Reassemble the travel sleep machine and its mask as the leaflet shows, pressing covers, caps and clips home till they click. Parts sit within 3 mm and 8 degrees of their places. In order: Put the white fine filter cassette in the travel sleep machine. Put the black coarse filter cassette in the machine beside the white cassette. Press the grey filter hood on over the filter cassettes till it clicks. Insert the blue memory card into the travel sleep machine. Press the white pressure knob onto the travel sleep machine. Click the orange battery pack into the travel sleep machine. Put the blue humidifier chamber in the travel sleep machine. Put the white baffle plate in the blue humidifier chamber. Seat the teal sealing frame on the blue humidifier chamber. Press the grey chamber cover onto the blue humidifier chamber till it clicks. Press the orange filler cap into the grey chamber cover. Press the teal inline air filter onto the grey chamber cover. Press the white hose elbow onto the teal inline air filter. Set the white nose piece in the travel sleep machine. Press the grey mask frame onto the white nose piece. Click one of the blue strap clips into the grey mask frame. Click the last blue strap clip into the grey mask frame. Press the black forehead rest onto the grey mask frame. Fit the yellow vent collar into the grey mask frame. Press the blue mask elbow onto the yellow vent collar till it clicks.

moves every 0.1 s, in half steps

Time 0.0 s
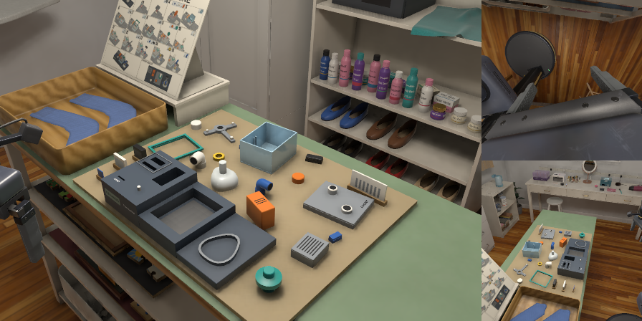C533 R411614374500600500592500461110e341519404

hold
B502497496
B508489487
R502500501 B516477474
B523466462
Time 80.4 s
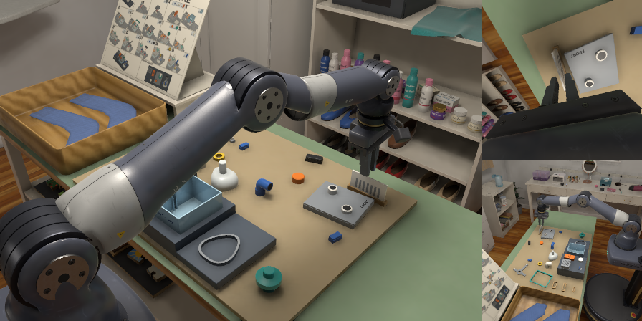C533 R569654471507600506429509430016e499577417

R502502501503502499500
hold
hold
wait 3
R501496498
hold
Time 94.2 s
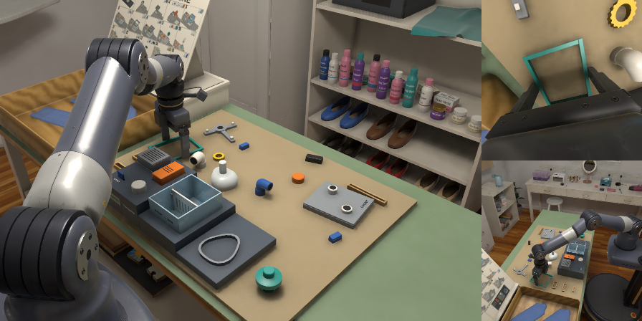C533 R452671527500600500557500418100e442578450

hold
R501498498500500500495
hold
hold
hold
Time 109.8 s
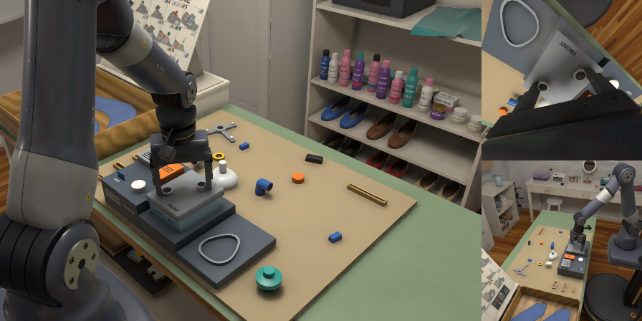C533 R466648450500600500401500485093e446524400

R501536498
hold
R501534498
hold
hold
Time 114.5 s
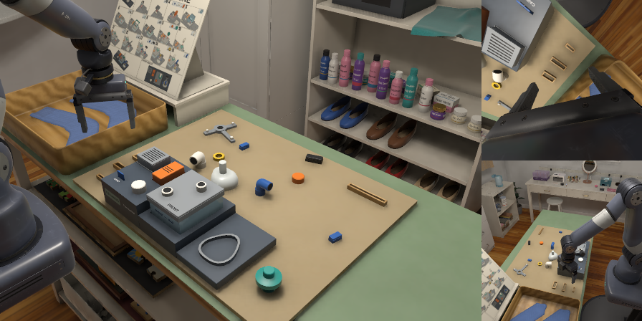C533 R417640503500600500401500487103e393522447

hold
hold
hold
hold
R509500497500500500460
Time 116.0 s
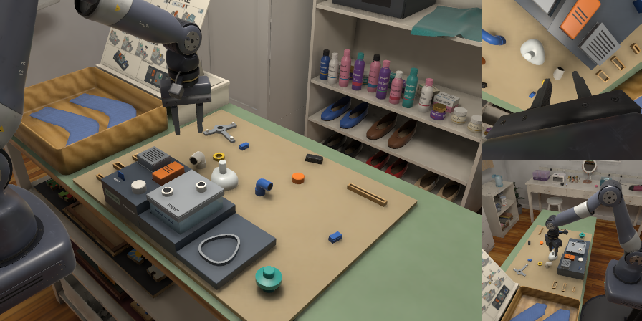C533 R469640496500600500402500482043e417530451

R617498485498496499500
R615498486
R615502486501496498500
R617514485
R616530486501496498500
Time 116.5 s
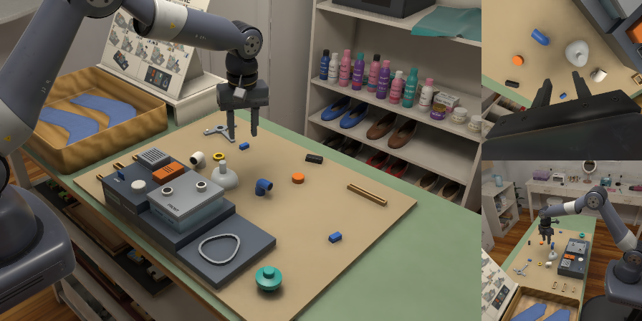C533 R498642493500600500402499479043e435543452

R615554486
R613574485500498500500
R606580487500496500500
R592576489
R562556491
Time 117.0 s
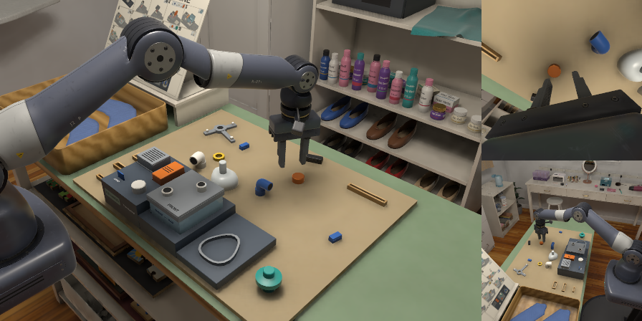C533 R529662488499600499403499476043e456572454

R533530496
R511510499
hold
R497498501501498498500
hold
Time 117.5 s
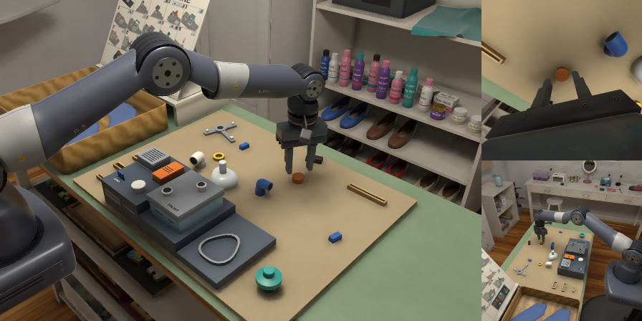C533 R532664488500600500403500475043e459579454

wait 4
R498498499
hold
hold
R496504499
R497512497
R499522497
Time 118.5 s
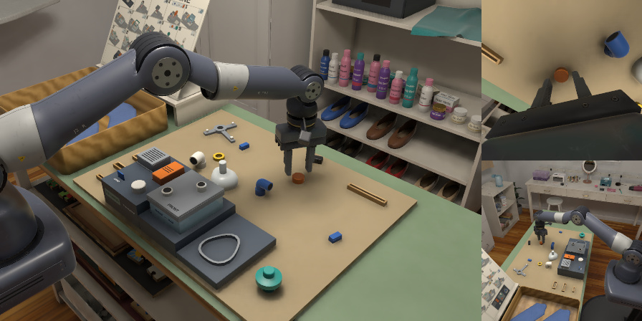C533 R531666488500600500403500475043e459579454

R499528497500502500500
R498524499
R498516499
hold
hold
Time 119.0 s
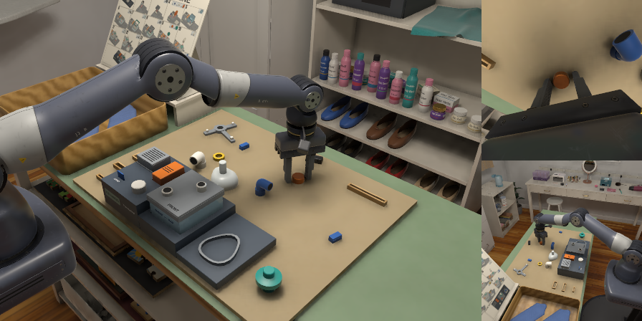C533 R531671488500600500403500476043e460582455

R500498500500500500460
R498498499500500500460
R498498499500500500460
hold
hold
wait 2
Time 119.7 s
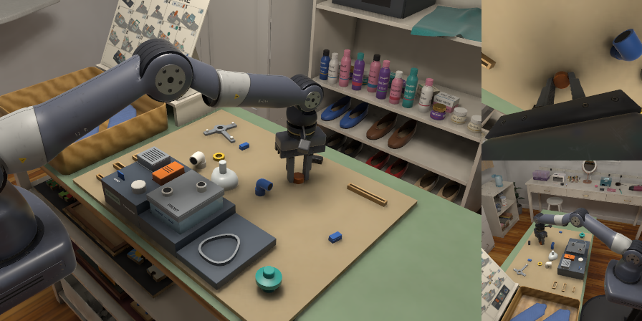C533 R531671488500600500403499476029e460582455

R499490497
R493476496
R475450485
R452428473
R425414458
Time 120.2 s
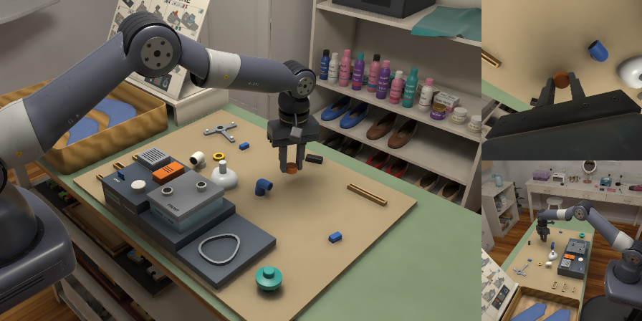C533 R524659484500600500403500476029e456569453

R403412448
R395414443
R395424443
R395450441
R393474441
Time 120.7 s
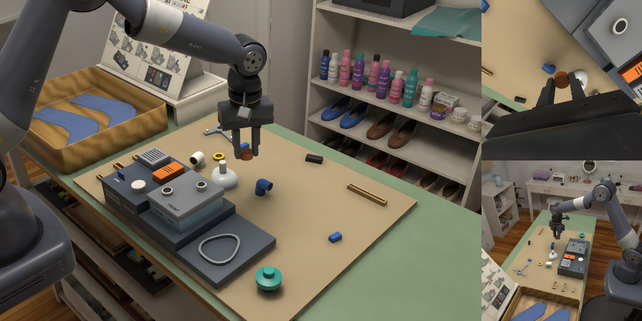C533 R496641469500600500403500476029e434537442

R393490441
R395496441
R395500441
R397502442
R402508446
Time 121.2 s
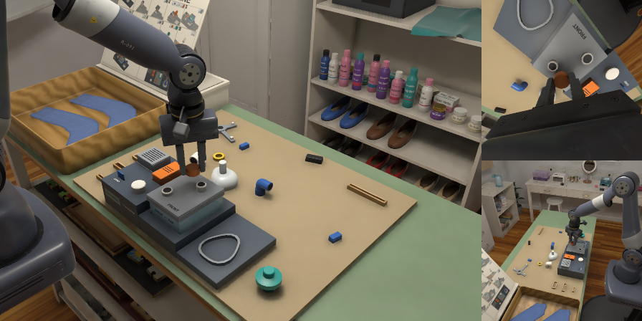C533 R468641454500600500403500476029e414523431

R415512452
R441514468
R468512483
R487508494
hold
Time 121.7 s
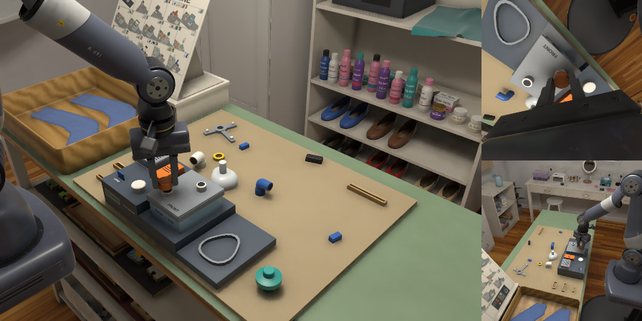C533 R457644448500600500403500476029e407520428

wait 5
R501502498
hold
hold
R500498500
hold
hold
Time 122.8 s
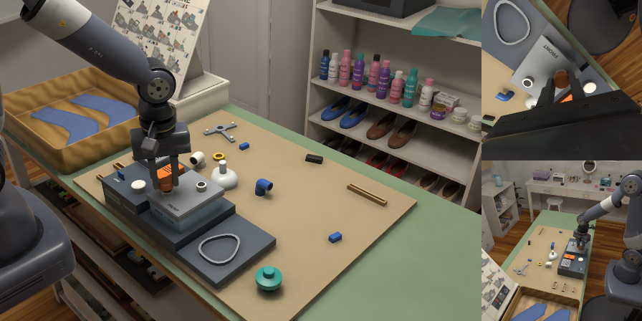C533 R457644448500600500403500476029e407520428

R503502499
R503504499
R501510498
R501514498
R500516500
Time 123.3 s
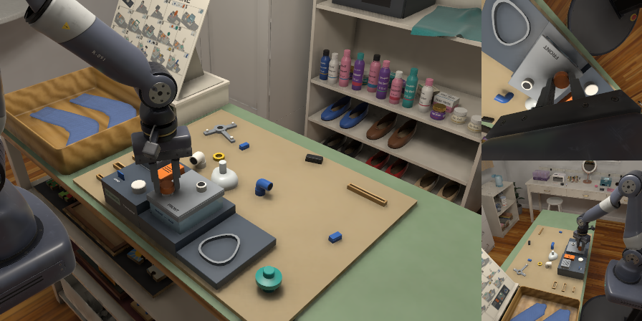C533 R457646448499600500403499476029e409521428

R500514500
R500510500
R500502500501500498500
R500502500
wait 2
R500508500
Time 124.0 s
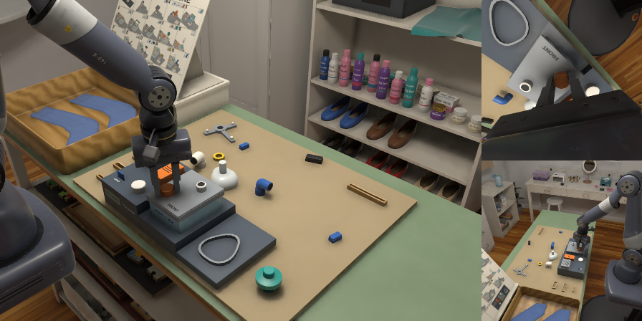C533 R457648448500600500403500476029e410521429

R500514500
R500518500
R500522500
R500524500
hold
hold
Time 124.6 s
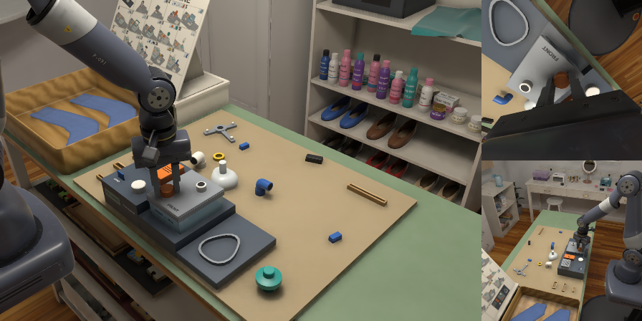C533 R457648448501600500403501476030e411521429

R500510500
R500498500
R500492500
R500490500
hold
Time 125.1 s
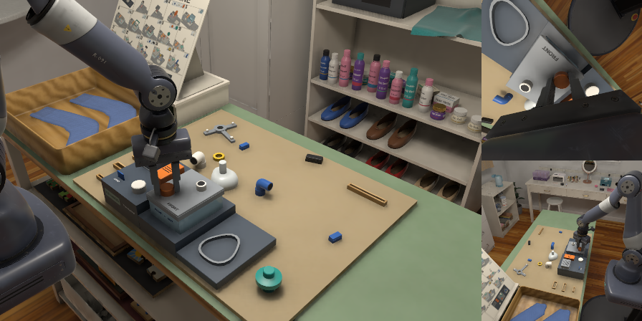C533 R457647448500600500403500476029e410521429

R500494500
hold
hold
hold
R501502498
R501506498
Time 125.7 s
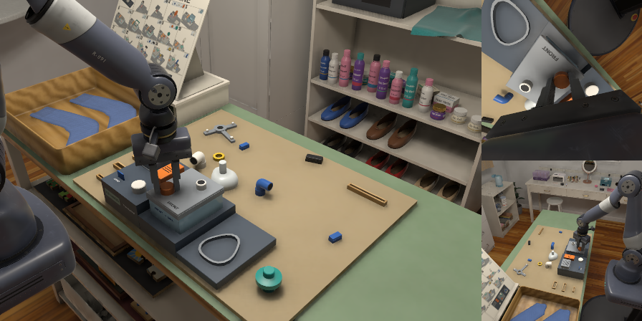C533 R457647448500600500403500476029e410521429

R500504500
R500502500500500500510
hold
hold
hold
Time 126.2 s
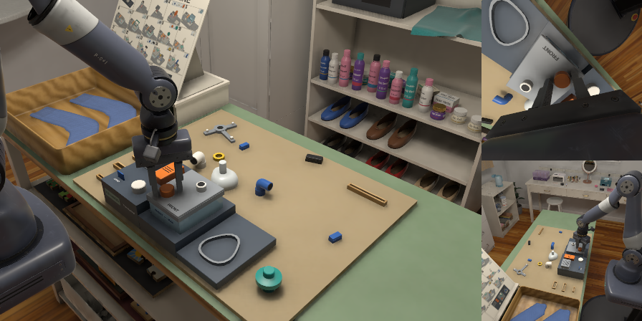C533 R457648448500600500403500476039e410521429

hold
hold
R500492500
R501482498
R504470493
R513464485500502500500
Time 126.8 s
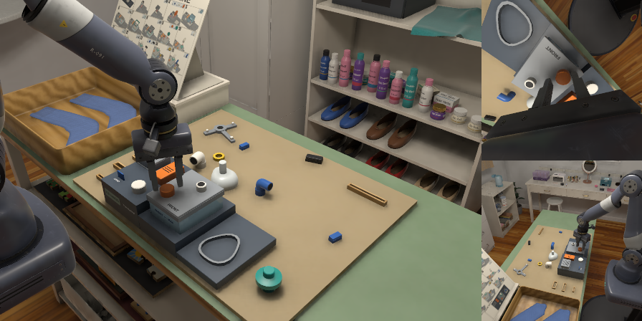C533 R458643447500600500403500476039e408520428

R534476469500506500500
R554490453500508500495
R568498441500510500500
R575500434500512500500
R575500433498512499500
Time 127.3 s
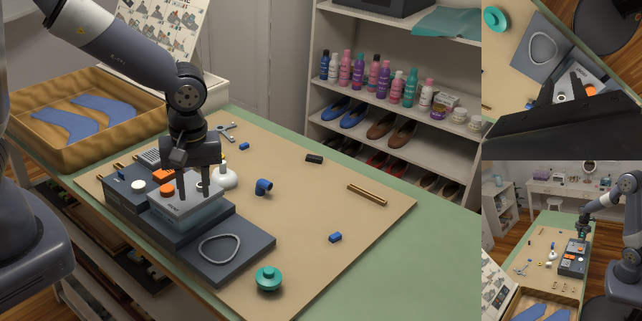C533 R475641433500600500401500485034e414522423

R575500433498510499500
R575500433500510500500
R575504433500512500500
R575518433499512497500
R575536434499510497500
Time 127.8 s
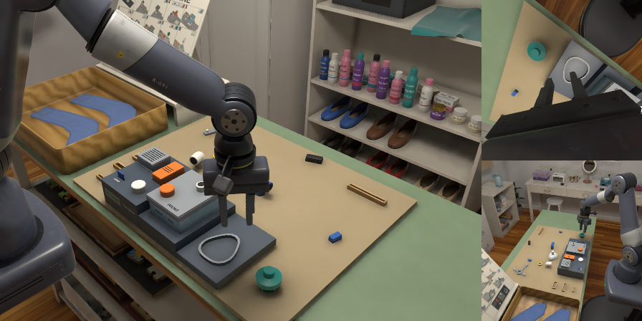C533 R496644414500600500400500495034e429529417

R572554438500510500500
R560564446500510500500
R540552463
R521530482499502497500
R508512494499502497500
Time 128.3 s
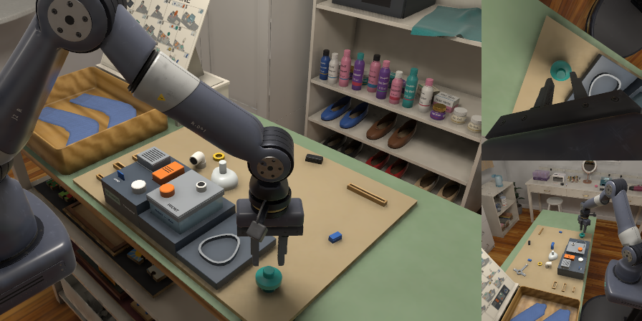C533 R507656404500600500400500501034e444541411

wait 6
R497498501
hold
hold
hold
R498504499
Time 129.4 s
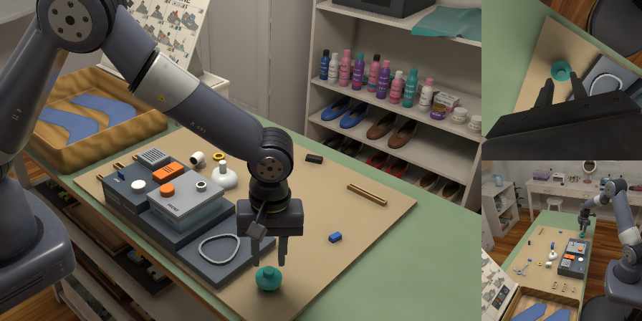C533 R507656404500600500400500502034e444541411

R499512497
R501522498
R500530500
R499526502
R497516501
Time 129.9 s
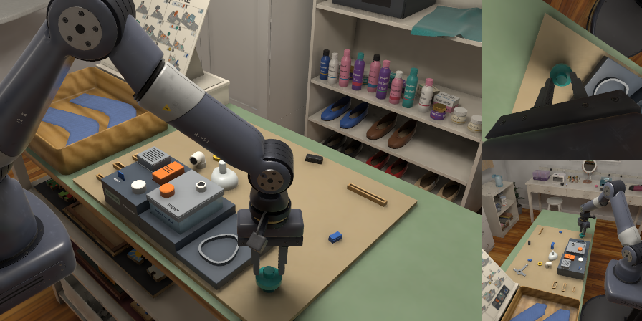C533 R508662404500600500400500502034e447544410

R498508499
hold
hold
R498498499500500500466
hold
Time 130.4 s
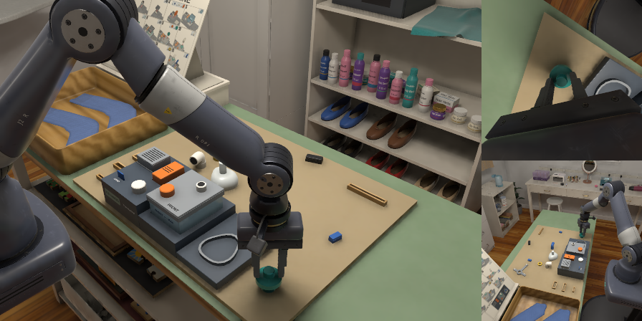C533 R508663404500600500400500502034e447545410

hold
hold
hold
hold
R494490506
R487476519500502500500
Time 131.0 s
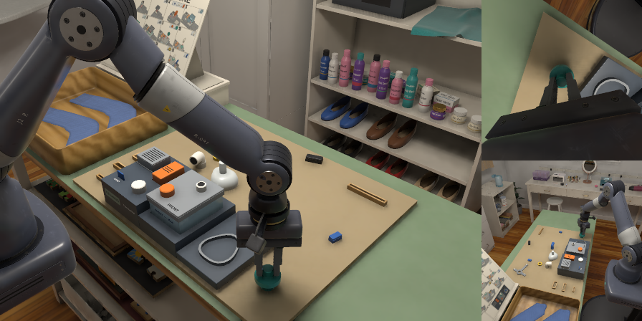C533 R507663404500600500400500502020e447544410

R471452541500506500500
R456430561500510500500
R443414576500512500500
R439412581500512500500
R438416585502514501500
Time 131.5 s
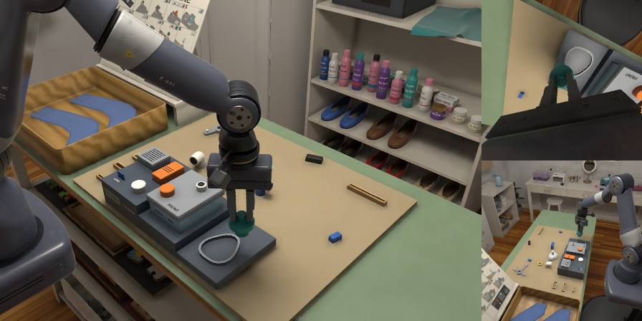C533 R494642423501600499401501512020e430530419

R438426585501514503500
R437448586501514503500
R440474585499512502500
R444490578500512500500
R449498569502512501500
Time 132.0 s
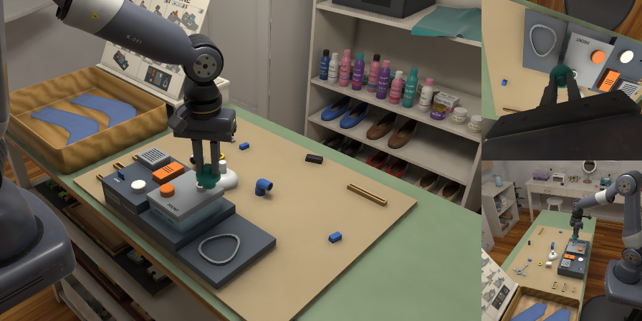C533 R478632446500600499403501524020e414522426

R465502547502508501500
R482506523
R493510508
R499512502
hold
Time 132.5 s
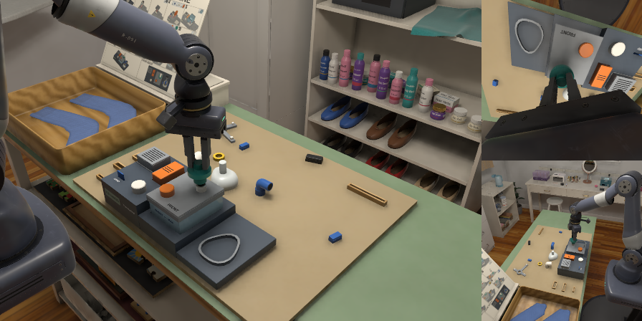C533 R475634451500600500403500526020e413522429

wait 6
R499500497
hold
hold
hold
R500502500500502500500
